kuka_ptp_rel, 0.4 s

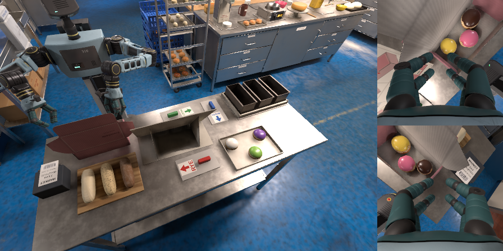R joints 81 51 -61 106 -107 82 -85, 569 -171 217, 52 23 -82, 66 -72 22, 21, tips 19 -19 131, 19 18 131, -19 18 131, -19 -19 131. L joints 89 40 -72 92 -101 82 -92, 593 129 201, 41 -22 -88, -76 -62 -20, 25, tips 19 20 131, 19 -20 131, -19 -20 131, -19 21 131. Torso joints 691. Base. Camera 1293 252 863, -58 24 -78, 36 93 2

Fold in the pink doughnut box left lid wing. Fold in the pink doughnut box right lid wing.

R: PTP_REL {A1 2.11, A2 -3.62, A3 0.59, A4 -11.58, A5 6.22, A6 0.44, A7 -24.51}
R: GRIP(23.5)
L: PTP_REL {A1 0.61, A2 2.67, A3 2.93, A4 -6.43, A5 5.96, A6 -0.27, A7 -25.37}
L: GRIP(24.9)
